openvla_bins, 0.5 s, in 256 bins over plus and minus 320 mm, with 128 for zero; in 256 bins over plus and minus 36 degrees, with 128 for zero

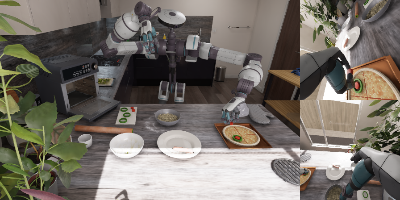R 29 -315 1127, 39 85 34, -29 47 -84, 119, tips 21 -14 152, 30 130 154, 6 130 155. L 504 149 1161, 14 98 13, 92 -17 36, 7, tips 24 -37 133, 27 -75 135, 9 -55 81. Base. Camera 737, 0 -90 -43

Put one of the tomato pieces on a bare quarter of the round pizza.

128 128 128 128 128 128 255 128 128 128 128 128 128 128 128 128 171 146 124 128 101 115 0 128 128 128 128 128 128 128 128 128 128 128 128
